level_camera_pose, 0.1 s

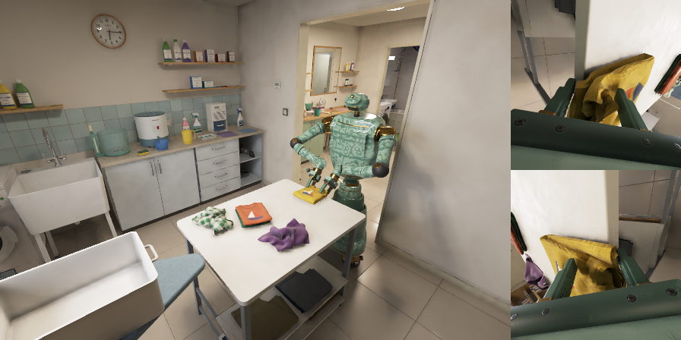R 387 821 1553, -48 74 -48, 50 68 54, 61. L 467 818 1458, -59 74 -33, -63 -67 -38, 60. Base. Camera 1637, -1 40 92, 100 2 0
R597705638452574452550568554061 L617705614441574467437433462060 B500500500

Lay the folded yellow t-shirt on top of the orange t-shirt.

R597704639452573452550568554051 L617704615441573467437432462050
